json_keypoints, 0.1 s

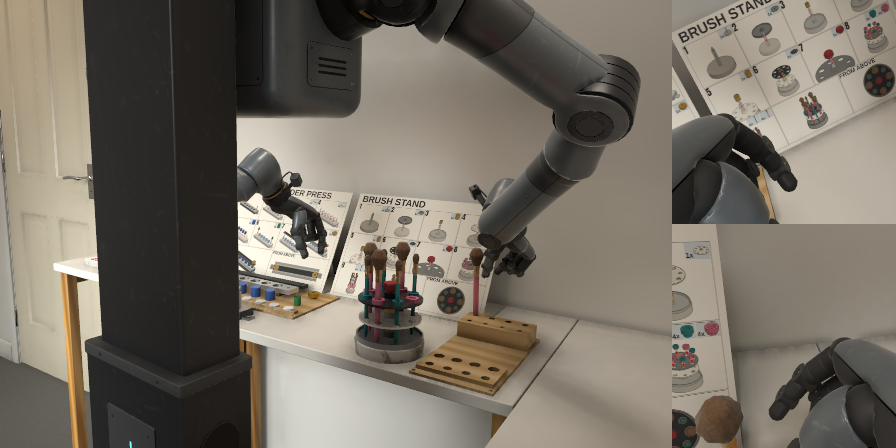R 608 -146 949, 13 51 -85, 90 -42 -11, 13, tips 16 26 124, 25 67 125, 6 44 75, -13 40 67. L 417 209 975, 0 -26 -97, -99 -10 2, 20, tips 17 -21 123, 26 -71 124, 6 -44 75, -13 -40 67. Base. Camera -528 -605 1250, 77 61 -17, 62 -78 1
{"right": {"points": [592.7, -206.7, 1051.7, 593.7, -139.0, 951.3, 623.1, -152.7, 947.6], "thumb": [16.3, 26.1, 123.7], "index": [25.3, 66.6, 125.2], "middle": [5.6, 43.9, 74.6], "ring": [-13.1, 40.4, 66.8]}, "left": {"points": [416.5, 239.9, 1091.4, 396.9, 207.0, 975.9, 436.9, 211.0, 975.0], "thumb": [17.2, -20.8, 123.3], "index": [25.7, -71.0, 124.4], "middle": [5.6, -44.0, 74.8], "ring": [-13.1, -40.2, 66.8]}, "base": [0.0, 0.0, 0.000]}

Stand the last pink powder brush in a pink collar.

{"right": {"points": [591.1, -196.2, 1049.3, 593.1, -129.3, 948.4, 622.5, -143.0, 945.1], "thumb": [16.3, 25.8, 123.7], "index": [25.0, 66.6, 125.2], "middle": [5.6, 44.2, 74.3], "ring": [-13.2, 40.4, 66.5]}, "left": {"points": [416.8, 240.2, 1091.3, 397.1, 207.1, 975.9, 437.1, 211.2, 974.9], "thumb": [17.1, -20.1, 123.1], "index": [25.5, -70.4, 124.3], "middle": [5.6, -44.0, 74.0], "ring": [-13.1, -40.2, 66.9]}}
